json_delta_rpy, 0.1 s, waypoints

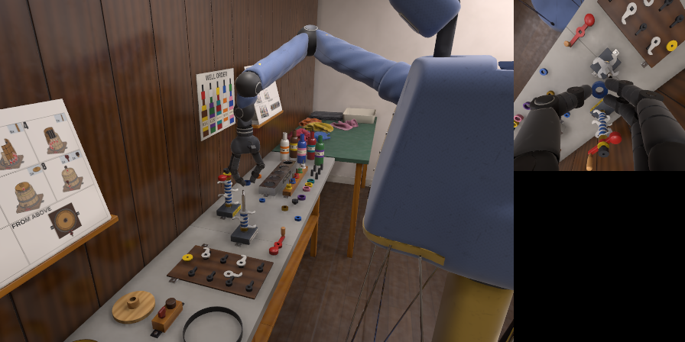R 650 -17 246, -1 -1 -100, 64 77 -1, 20, tips 0 -24 176, 15 19 178, -15 18 178. Base. Camera 10 971 736, 48 -80 -36, -86 -51 -1

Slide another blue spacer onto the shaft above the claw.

{"arm": {"position": {"x": 8.3, "y": 9.6, "z": -2.0}, "rotation": {"roll": 0.3, "pitch": -0.5, "yaw": 0.0}, "grip": 0.04, "thumb": {"thumb_x": 0.0, "thumb_y": 4.0, "thumb_z": -1.5}, "index": {"index_x": 0.0, "index_y": -4.0, "index_z": -2.0}, "middle": {"middle_x": 0.0, "middle_y": -2.3, "middle_z": -0.6}}, "base": {"forward": 0.1, "left": 0.2, "turn_left": 0.1}}
